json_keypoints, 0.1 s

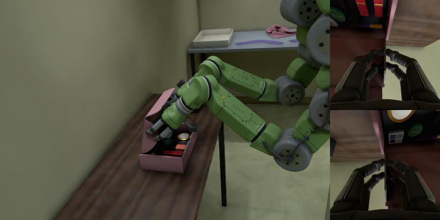R 564 -163 137, 71 -11 -69, 17 99 1, 0, tips 18 -5 146, 18 7 145, -18 7 147, -18 -5 146. L 584 57 152, 75 -5 -66, 5 100 -1, 0, tips 18 6 146, 18 -6 146, -18 -7 146, -18 6 145. Base. Camera 306 914 673, 23 -87 -44, -97 -20 -12
{"right": {"points": [478.5, -149.3, 219.8, 562.4, -172.9, 136.7, 565.8, -153.2, 136.9], "thumb": [18.3, -5.3, 145.7], "index": [18.4, 7.0, 145.3], "middle": [-18.4, 6.7, 146.7], "ring": [-18.4, -5.5, 145.8]}, "left": {"points": [494.2, 62.8, 231.5, 584.5, 67.2, 151.9, 583.5, 47.2, 152.1], "thumb": [18.3, 6.2, 145.6], "index": [18.4, -6.0, 145.5], "middle": [-18.4, -6.5, 145.9], "ring": [-18.4, 5.9, 145.3]}, "base": [0.0, 0.0, 0.000]}

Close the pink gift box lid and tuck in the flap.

{"right": {"points": [454.5, -147.0, 192.2, 551.4, -172.0, 125.4, 554.8, -152.3, 125.9], "thumb": [18.3, 20.3, 130.1], "index": [18.4, -27.0, 123.2], "middle": [-18.4, -33.3, 117.7], "ring": [-18.4, 30.7, 120.1]}, "left": {"points": [467.6, 64.9, 202.4, 570.3, 69.1, 139.7, 569.3, 48.6, 140.1], "thumb": [19.0, -19.6, 128.9], "index": [18.4, 30.0, 119.5], "middle": [-18.4, 28.6, 121.8], "ring": [-18.4, -26.2, 123.3]}, "base": [0.0, 0.1, 0.000]}
